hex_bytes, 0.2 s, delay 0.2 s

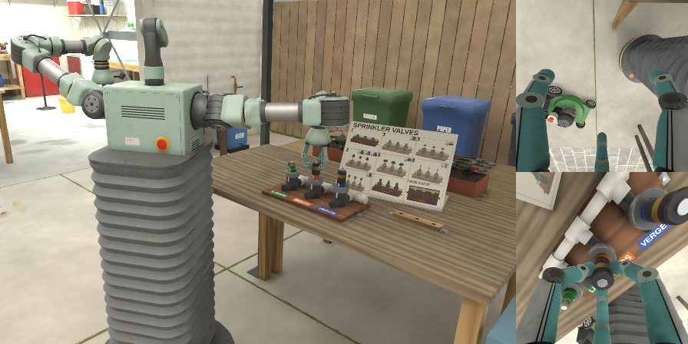R 231 502 1556, 0 100 0, -54 0 -84, 25, tips 0 -20 146, 18 10 146, -18 11 146. L -637 331 1809, 0 100 0, 97 0 -23, 142, tips 0 82 147, 71 -41 147, -71 -41 147. Base. Camera 644, 1 32 95, 100 -2 0

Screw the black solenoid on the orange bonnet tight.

8038068037FF80CD92EE1800800800800800800800800800800800800800800800000800800800800800800800800800800800800
